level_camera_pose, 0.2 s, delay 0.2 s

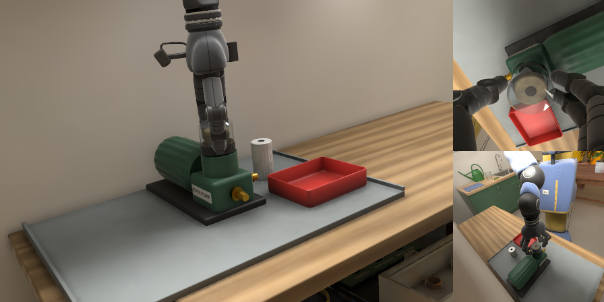R -39 198 785, 0 100 0, -9 0 100, 61, tips 0 -42 176, 15 42 178, -15 42 178. Base. Camera 350, -3 28 96, 99 11 0
R490550446500600500491500600061t500500500i500500500m500500500 B500500500

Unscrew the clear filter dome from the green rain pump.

R490550446500600500561500579066t500498500i500503500m500502500
